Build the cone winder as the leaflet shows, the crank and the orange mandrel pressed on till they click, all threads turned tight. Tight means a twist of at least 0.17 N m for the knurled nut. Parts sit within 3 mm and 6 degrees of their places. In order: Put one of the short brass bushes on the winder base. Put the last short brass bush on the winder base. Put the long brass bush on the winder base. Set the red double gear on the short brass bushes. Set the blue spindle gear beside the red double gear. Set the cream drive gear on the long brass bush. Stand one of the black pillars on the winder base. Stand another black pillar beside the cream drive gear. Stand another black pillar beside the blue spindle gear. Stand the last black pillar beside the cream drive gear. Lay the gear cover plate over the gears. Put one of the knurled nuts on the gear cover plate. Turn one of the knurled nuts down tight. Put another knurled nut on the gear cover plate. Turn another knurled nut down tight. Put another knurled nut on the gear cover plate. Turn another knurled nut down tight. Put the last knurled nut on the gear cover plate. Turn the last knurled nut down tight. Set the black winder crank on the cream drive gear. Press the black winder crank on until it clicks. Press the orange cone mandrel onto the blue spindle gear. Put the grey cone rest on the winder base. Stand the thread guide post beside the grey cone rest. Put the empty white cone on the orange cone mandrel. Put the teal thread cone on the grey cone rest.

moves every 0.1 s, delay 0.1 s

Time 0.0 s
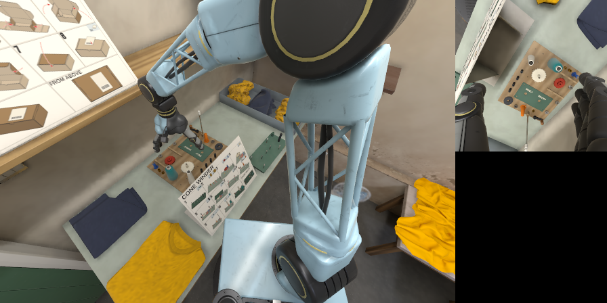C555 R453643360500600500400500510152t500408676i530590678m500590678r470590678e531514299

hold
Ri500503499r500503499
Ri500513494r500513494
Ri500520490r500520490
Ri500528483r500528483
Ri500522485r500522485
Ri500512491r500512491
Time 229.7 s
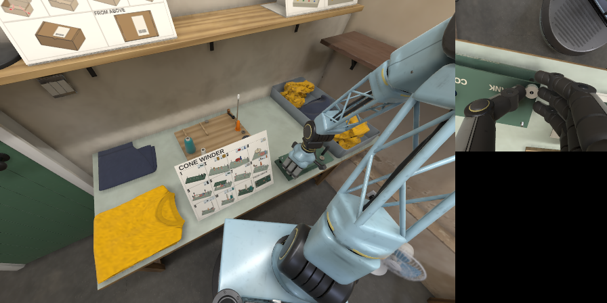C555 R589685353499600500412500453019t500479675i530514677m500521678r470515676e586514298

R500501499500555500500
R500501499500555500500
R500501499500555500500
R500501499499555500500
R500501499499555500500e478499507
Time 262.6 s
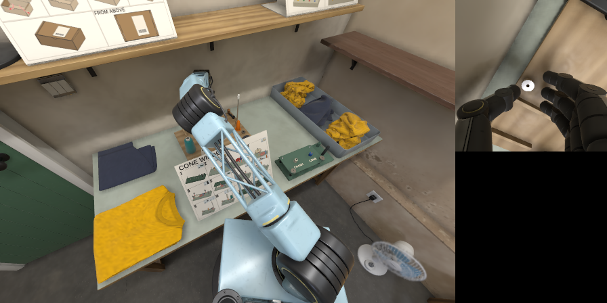C555 R472691454499600500585501448035t500469676i530528678m500528678r470528678e483585344

hold
hold
hold
R500501499
R500506499
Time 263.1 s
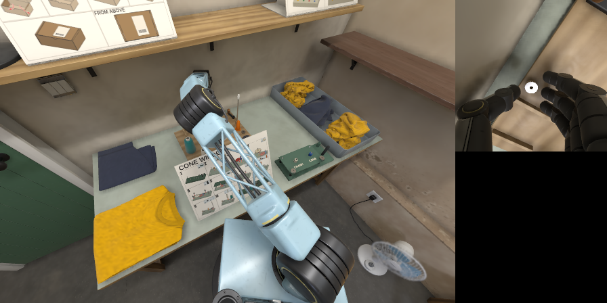C555 R471692455498600501586502449035t500469676i530528678m500528678r470528678e483586345

R500512499
R501512499500501500500
R501508499
R500502500500500500500
R500501500
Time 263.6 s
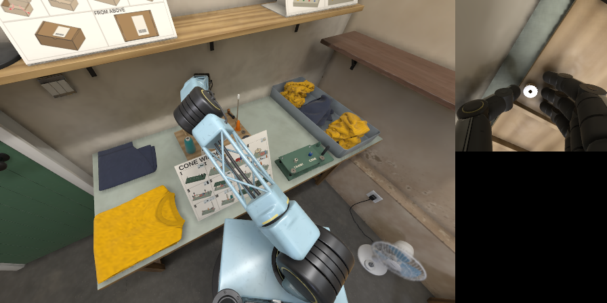C555 R471696454498600501585502448035t500469676i530528678m500528678r470528678e483587345

hold
Rt500502500i500498500m500499500r500498500
Rt500505500i500495500m500496500r500495500
Rt500508500i500491500m500492500r500491500
Rt500505500i500495500m500491500r500495500
Rt500505500i500495500m500496500r500495500
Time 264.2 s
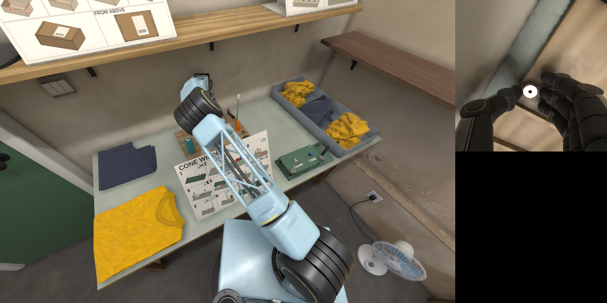C555 R471696454499600501585502448025t500474676i530523678m500523678r470523678e483588345

Rt500505500i500496500m500496500r500496500
Rt500502500i500499500m500500499r500499500
Rt500504498i500499499m500498499r500499499
R500500500m500497499
R500497500t500505498i500498499m500495499r500498499
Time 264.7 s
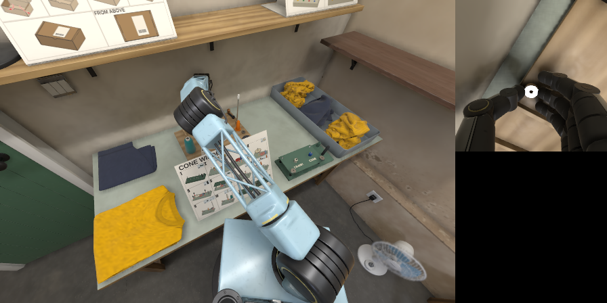C555 R471696454499600501585502448020t500478676i530519678m500521678r470519678e483588345

R500492500t500504499i500498500r500498500
R503489498500499500500
R505488497500497500500
R508489495500494500500
R511490493500490500500
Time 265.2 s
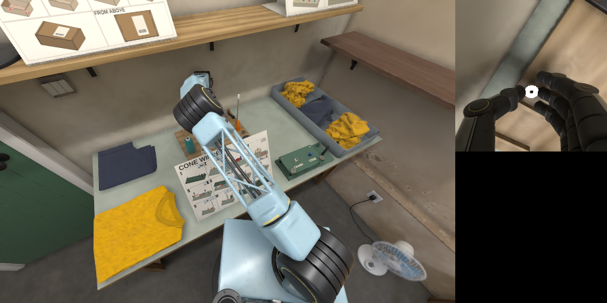C555 R472692453498600501587502451020t500478675i530518677m500521678r470517677e483585344

R515491491500486500500e502484494
R517490490500483500500
R517490490500481500500
R517490489500481500500
R518491490499481500500
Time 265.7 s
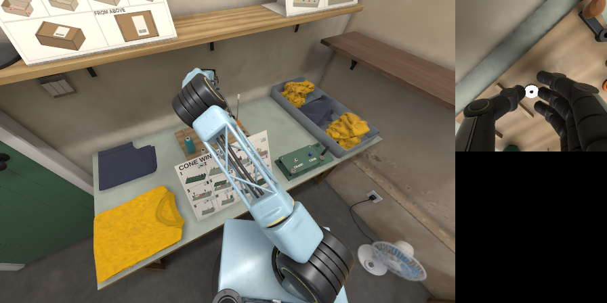C555 R480687449498600501597502477019t500479675i530517677m500521678r470517677e486575341

R518491489499480500500
R519492490500480499500
R517491489500480500500
R516491489500480500500
R518492491500480500500
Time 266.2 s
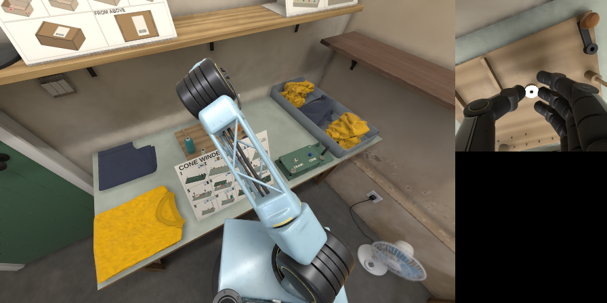C555 R489683443498600500599502513019t500479675i530517677m500521678r470517677e492565339

R517492490499480500500
R517492490499481499500
R517492490500481500500e510485495
R518492490500480500500
R518493490499480500500
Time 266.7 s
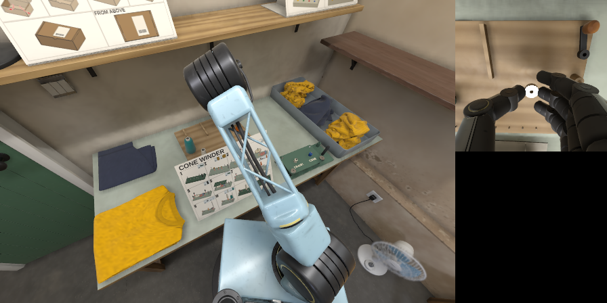C555 R498679438498600500588502547019t500479675i530517677m500521678r470517677e498556336

R517493491499480500500
R516493490500480500500
R517492491500481500500
R517492490500481500500
R517493491500480500500
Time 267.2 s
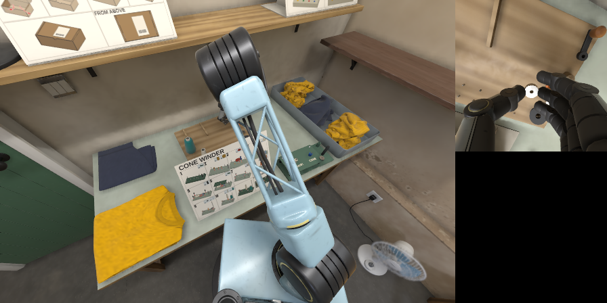C555 R507675433499600499566502575019t500479675i530517677m500521678r470517677e506548334

R517493491500480500500
R517493491499480500500
R517493491499480500500
R517493491500480500500
R517493490500481500500t500503499m500494498
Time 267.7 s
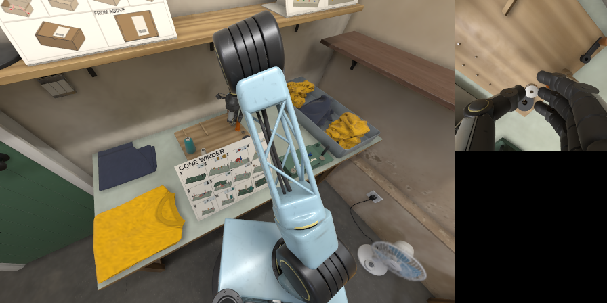C555 R515672428499600498535502594019t500479675i530517677m500521678r470517677e514541332

R517493491500481500500
R517494491499480500500e512490494
R517494491499480500500
R516494491500480500500
R516494492500482500500
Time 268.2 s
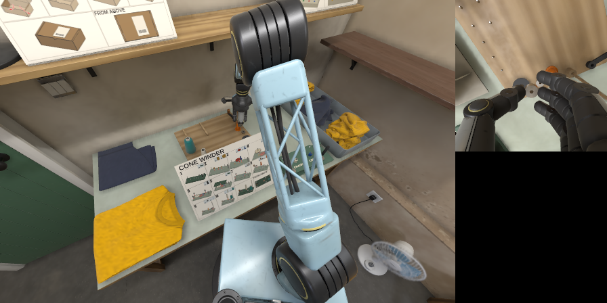C555 R524669423500600498499502600019t500479675i530517677m500521678r470517677e522535329

R510496494500489500500
R504499498
hold
R500499500500500499500
hold
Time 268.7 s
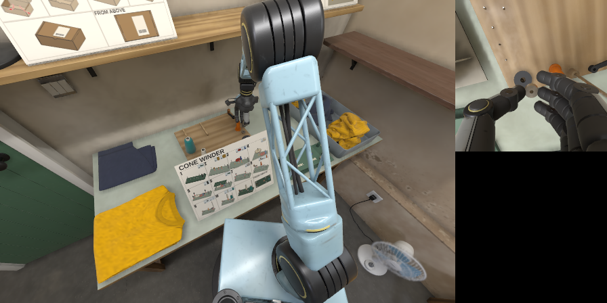C555 R528668421500600498486502599019t500479675i530517677m500521678r470517677e526532328

hold
R507498496500492500500
R514496493500484501500
R518494491500480501500
R517494491500480500500
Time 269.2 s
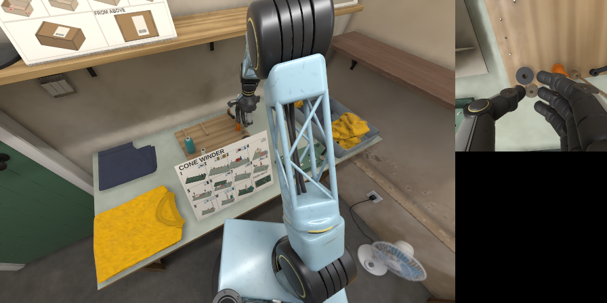C555 R531667419500600499471501596019t500479675i530517677m500521678r470517677e528531327

R516494490500480500500
R516494490500480500500
R517495491500480500500
R516496491499480500500
R516496490499480500500
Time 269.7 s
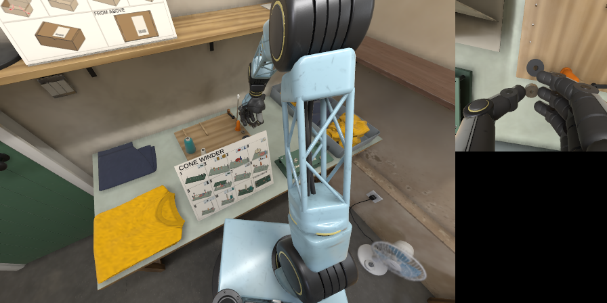C555 R539664414501600499439501579019t500479675i530517677m500521678r470517677e537526323

R516496490500481500500
R516496490500481500500
R516497489500480500500
R516498489500480500500
R515497489500480500500
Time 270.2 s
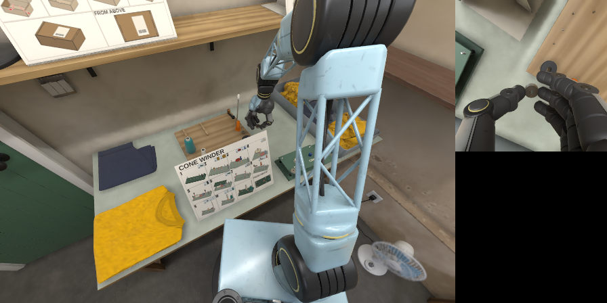C555 R548662409501600499415502552019t500479675i530517677m500521678r470517677e545522319

R516498489499480500500e509495492
R515499489500480500500e509495492
R515500488500481500500
R515500488500481500500
R515500488500480500500
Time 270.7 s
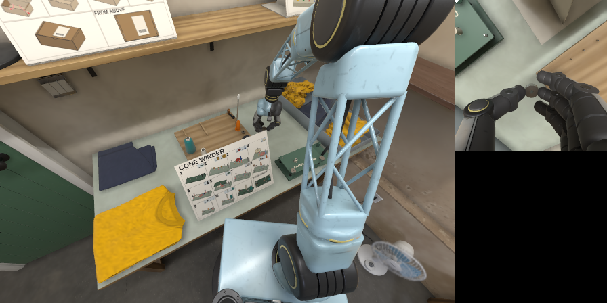C555 R556662403502600500402502519019t500479675i530517677m500521678r470517677e551519315

R514501487500480500500
R513502486500480500500
R514503487500481500500
R514503486500481500500
R514503486500480500500
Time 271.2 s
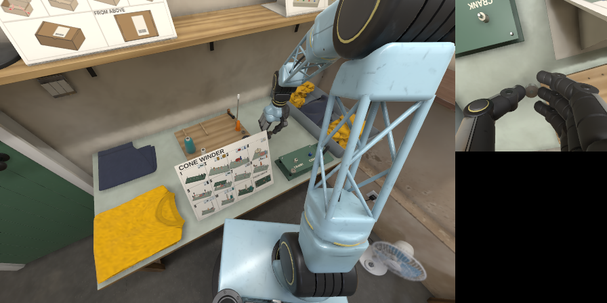C555 R563663396502600501401502483019t500479675i530517677m500521678r470517677e557516311

R513504486499480500500
R513505485499480500500
R512506485500480500500
R513506484500480500500
R512507484500481500500
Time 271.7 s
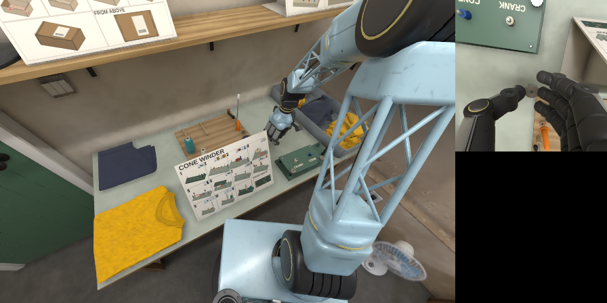C555 R569665389501600501414502449019t500479675i530517677m500521678r470517677e563515307

R512508484500481500500
R512509484500480500500
R512510484500480500500
R511511484500481500500
R510512485500483500500
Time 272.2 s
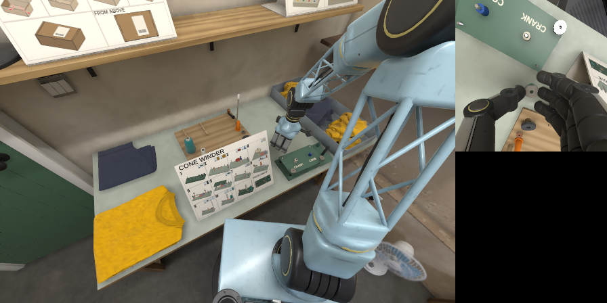C555 R575670380501600501438502422019t500479675i530517677m500521678r470517677e568514304

R508512487500486500500
R507513489500489500500
R505514491500492500500e503503506
R503514494500494500500
R501512497
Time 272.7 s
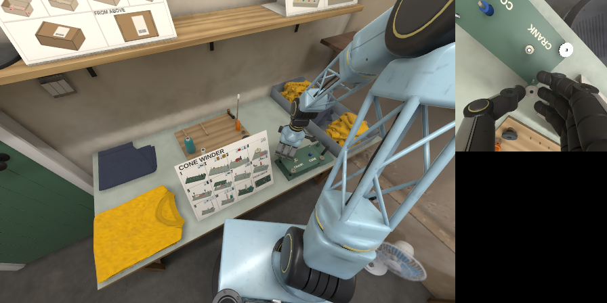C555 R579677374501600502456502410019t500479675i530517677m500521678r470517677e572515305

R501508499
R501504500
hold
hold
hold
R499503499500500502500t500505499i500498500m500492498r500498500
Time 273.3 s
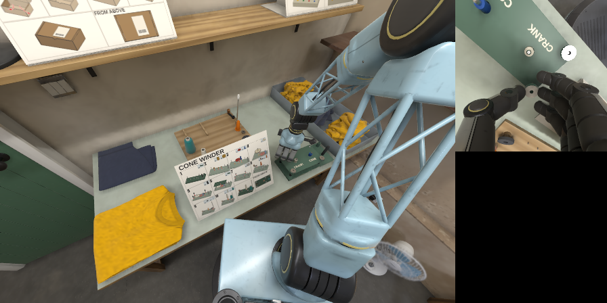C555 R579680374501600502457502410019t500479675i530517677m500521678r470517677e573516308

R499506499499500503500i500498499m500491497r500498499
R500507499r500498499e513505505
R500505500t500506498i500498499r500498499e512503503
R500504500i500499500e507502502
R500504500500500501500e502502503
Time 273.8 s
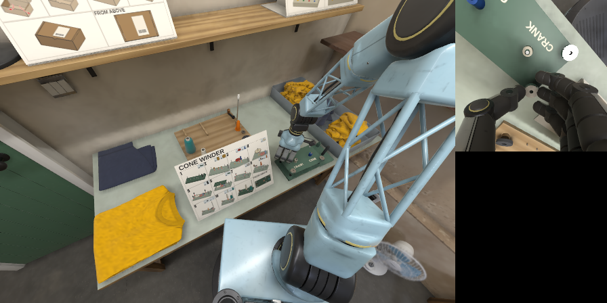C555 R579683374498600501457500410019t500478676i530515676m500520678r470515677e577517309

R499504500e501502503
R500503500e501502503
R500503500e501502503
R500503500500503500500
R501502500499522500500
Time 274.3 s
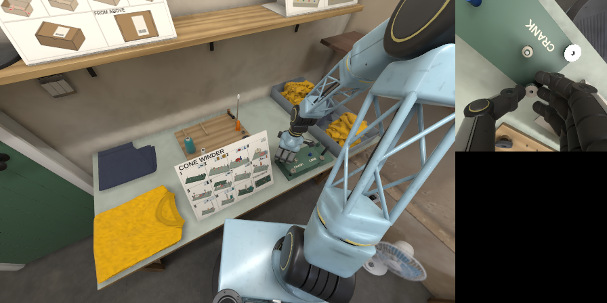C555 R579685374498600501457499410019t500479676i530515677m500520678r470514676e578518311

R501501499497542500500
R501501499496554501500
R501501499497557501500
R501501498497557500500
R501500498498556500500
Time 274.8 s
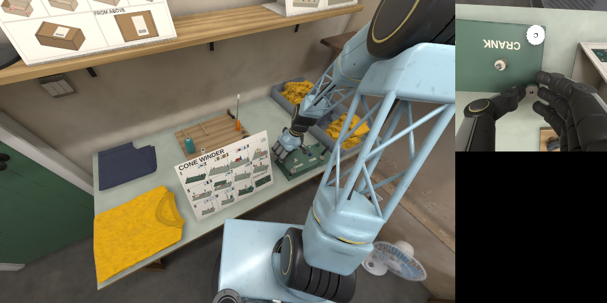C555 R579685374496600499405496468019t500479675i530515677m500521678r470514676e572519313

R500501498498555500500e477500504
R500501498498555499500
R499501498498555499500
R500500498498554499500
R499500498498553500500
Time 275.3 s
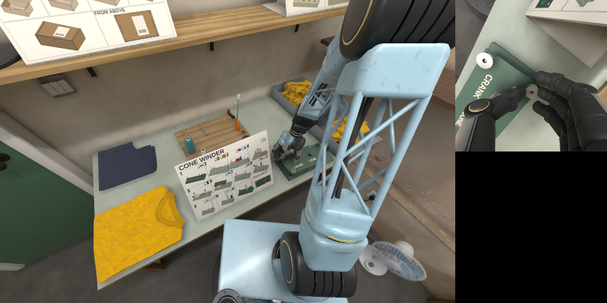C555 R580685373496600501421496561019t500479675i530515677m500521678r470514676e562519315

R499501499498552499500
R499501499498552499500t500505499m500490497
R499501499498553499500e473504505
R499501499498553499500
R499501499498552499500
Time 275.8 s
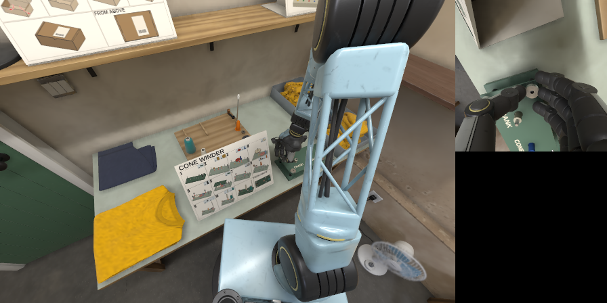C555 R579685373497600501503499600019t500479675i530515677m500521678r470514676e550520317

R499501500499552499500
R499501500499552499500e471508506
R499501500498552499500
R499501500498552499500
R500501500498553499500
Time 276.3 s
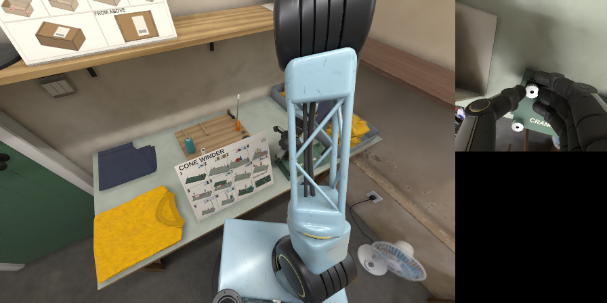C555 R579685373499600500582501557019t500479676i530515677m500521678r470514676e537523319

R500501500499552499500e469514508
R500501501499551499500
R500501500498550499500
R500501500498550499500
R500501501498550499500e471520509
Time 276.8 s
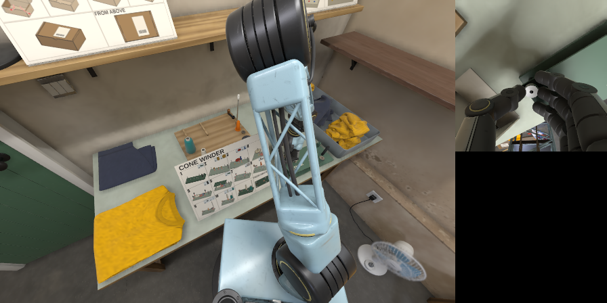C555 R579685374499600498595501469019t500479676i530515677m500520678r470514676e521530323

R500501500499550499500
R501501500499550499500e472522509
R501501500499549499500
R501501500498548499500
R501501500498542500500t500504498m500494498
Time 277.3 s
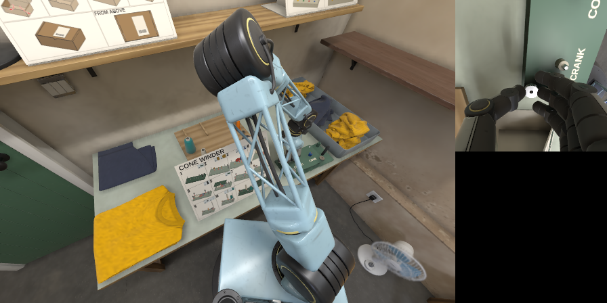C555 R579685374498600498536498407019t500479676i530515677m500520678r470514676e508540327

R501500500499525500500t500501500m500498500
R501499500500509500500t500499500m500501500r500501500
Ri500501500e497502500
R501499500t500499500i500502500m500501500r500502500
Rt500499500r500502500
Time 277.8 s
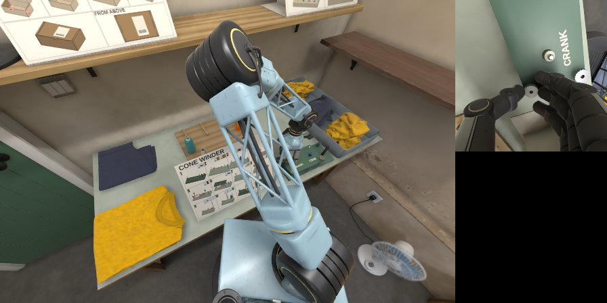C555 R579685374497600497506498400022t500477676i530515677m500522678r470515676e502545329

Rt500496500i500505500m500504500r500504500
Rr500504500
Ri500504500m500502499r500504500
R500500500500494500500i500504501r500504501
R499500500501477500500i500504501m500499500r500504501
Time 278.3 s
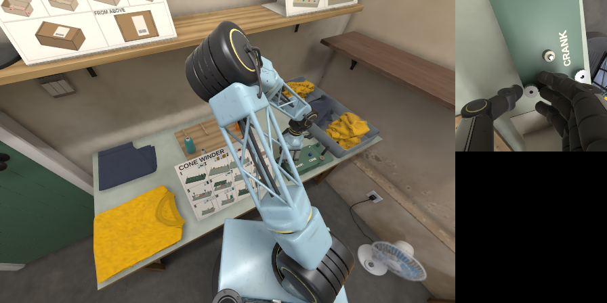C555 R579685374497600497507497400028t500473676i530520677m500525678r470520676e502545329

R499499499501461501500r500504501
R500498499501453501500i500502501e522480492
R500498500502451501500r500502501
R499498500502451501500
R500498499502451501500e525481490
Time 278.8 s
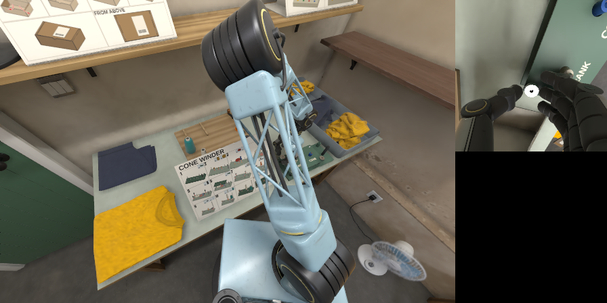C555 R579684374498600498572500430028t500473676i530524678m500524678r470524678e512536325

R500498499502450500500
R499499499502449500500
R501498499501449501500
R501498499501449501500
R500498500502449501500e528487492
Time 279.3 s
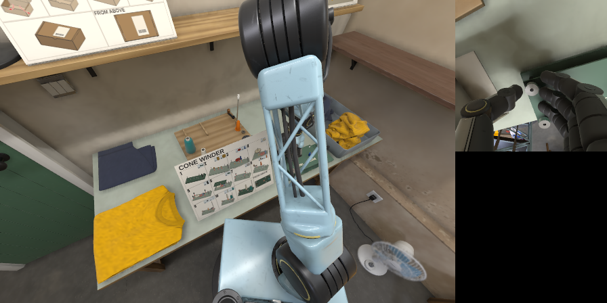C555 R579683373499600499599501515028t500473676i530524678m500524678r470525678e526527321

R500499499502448501500
R501500499502448501500
R501499500502448501500
R501499500502449501500
R500500500501449501500
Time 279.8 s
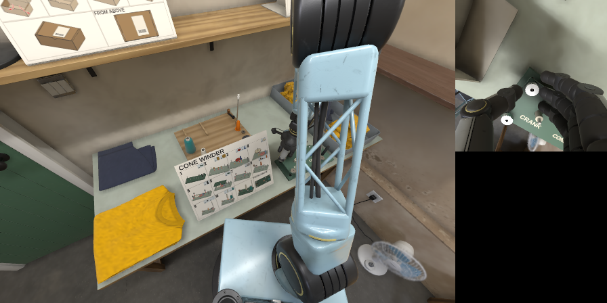C555 R579683373498600501546500589028t500473676i530524678m500524678r470525678e541521317

R501500500501448500500e521495497
R501499500502448501500
R501500499502449501500
R501501500502449501500
R501501501502448501500e519499498
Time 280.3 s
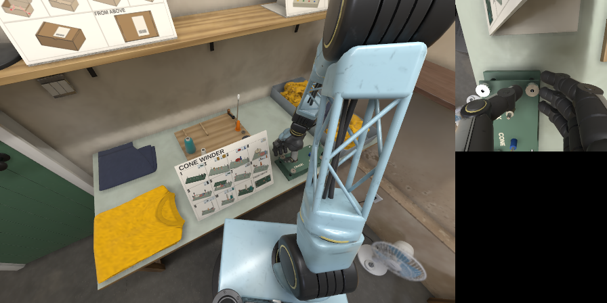C555 R579684373496600501456498590028t500473676i530524678m500524678r470525678e553518314

R500500501502448501500
R500501500501448501500
R501501500501449500500
R501502501502448501500
R500502501502447501500
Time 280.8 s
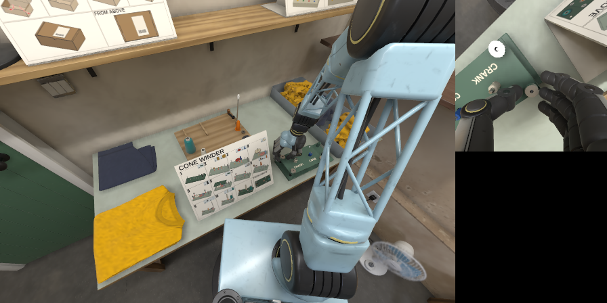C555 R579684373496600499402496518028t500473676i530524678m500524678r470525678e564518313

R500502500502446501500
R499501500502446501500
R500501501502446501500t500504500i500497500m500497500r500497500e517502499
R500501501502446501500t500506500i500495500m500495500r500495500
R499501502502454501500i500495500r500495500
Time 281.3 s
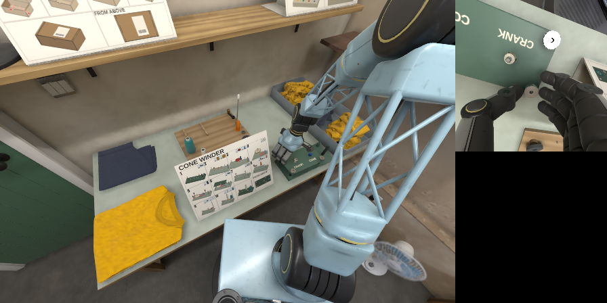C555 R579685374496600498431495428025t500474676i530523678m500523678r470523678e574519313

R500500501501474500500t500505500i500495500m500495500r500495500
Rt500508497i500497499m500496499r500497499
Rt500517493i500493497m500490496r500493497
Rt500521490i500491496m500487495r500491496
R500500499500509500500t500516493i500495498m500489496r500494498
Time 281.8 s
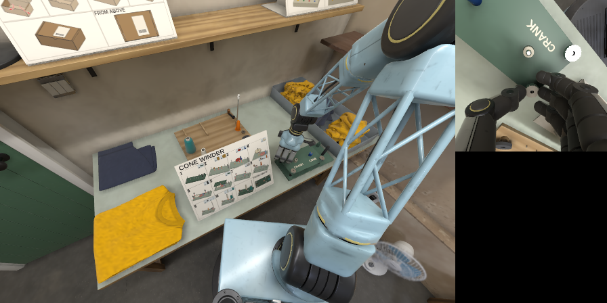C555 R579685374496600498458496410018t500481675i530515676m500522678r470516676e578519312

R500500498499528500500t500514494i500497499m500486496r500496499
R500500498498546500500t500512495r500499500
R500501498498554500500t500512496m500486496
R500501497498556499500t500511496i500500501m500487496r500501501e477498503
R499500497498556499500t500510497i500501501
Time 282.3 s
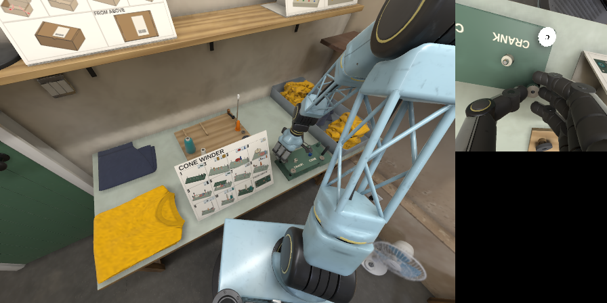C555 R580685374495600499412495453017t500482675i530511675m500523679r470511675e574519313

R499500498498556499500t500509497r500502501
R499501498498555500500t500509497i500501500m500488496
R499501498498555500500t500507498i500502501m500491497r500502501
R499501498498554499500t500506498i500503501r500502501e476501504
R498501498498553499500t500505498
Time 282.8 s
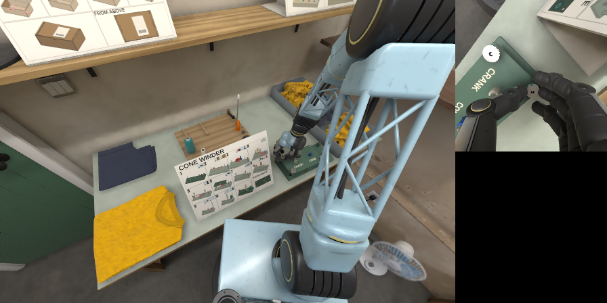C555 R580685373495600501412495548018t500482675i530512676m500523679r470513676e564518314

R498501499498553499500t500504498r500502500
R499501499498553500500m500490497
R498501499498552500500t500505498r500501500e474504504
R498501499498552499500t500508498i500499500m500488497r500499500
R498500500498553499500t500510497i500498499m500487496r500498499
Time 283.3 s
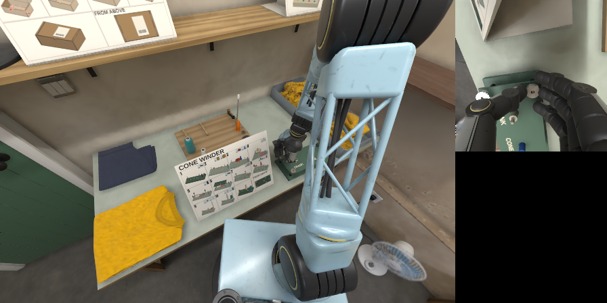C555 R579685373496600501487498599018t500481675i530514677m500523679r470515677e552519316

R499500500498553499500r500497499
R499501500498552499500t500509497
R499501501498552499500t500507497m500489496r500499500
R499501501498552499500t500506498i500500501m500490497r500501501e470510507
R500501501499551499500t500505498i500501501
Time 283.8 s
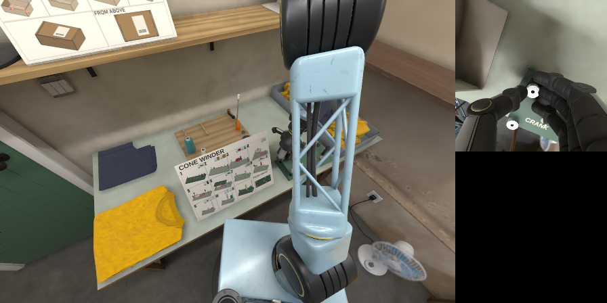C555 R579685373498600500573501569018t500482675i530512676m500523679r470512676e538522318

R500501501499550499500m500489497e469513508
R500501500498550500500m500490497r500501500
R500501501498550500500t500504499i500501500m500490497
R500501500498550499500r500501500
R501501500498550499500e469519509
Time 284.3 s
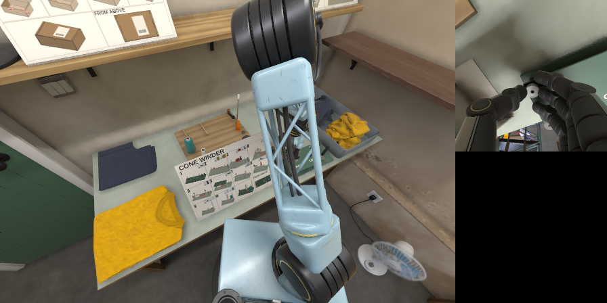C555 R579685374498600499599502485018t500481676i530513677m500522678r470514677e523529322

R500501500498549499500
R501501500498549499500
R501501500498550499500
R501501500498549499500e474522509
R501501500499548499500
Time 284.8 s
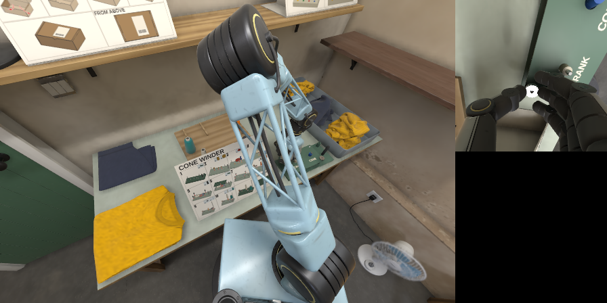C555 R579685374498600497550499413018t500480676i530514677m500521678r470514677e509538327

R501501500499541500500t500503499m500495498
R501500500499523500500t500501500m500499500e489511504
R501499500t500499500m500501500
Ri500501500r500501500
R500499499500500500500t500499500i500502500m500501500r500502500
